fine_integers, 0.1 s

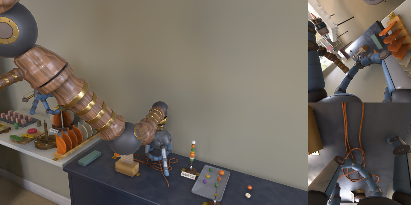R 740 -266 17, 0 0 -100, 77 -63 0, 0, tips 0 -7 163, 115 0 177, 0 8 163, -124 0 174. L 510 172 266, -5 -78 -62, -16 62 -77, 18, tips 0 19 163, 146 0 157, 0 -19 163, -146 0 158. Base. Camera -229 -818 746, 80 49 -35, 53 -85 3
73983,-26608,1737,28384,13463,-11,0,0,-690,16290,11497,1,17678,9,843,16304,-12426,2,17403,50973,17223,26570,1897,-27191,13014,1779,0,1875,16304,14643,-3,15699,7,-1864,16278,-14583,-1,15764,0,0,0

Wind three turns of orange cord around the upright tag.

73990,-26617,1783,28388,13463,-17,159,0,-1590,16190,13397,1,16678,9,1543,16104,-14126,2,16203,50987,17239,26561,1896,-27200,13005,1758,0,1869,16310,14618,-3,15680,-26,-1885,16301,-14667,-1,15737,-5,-4,4
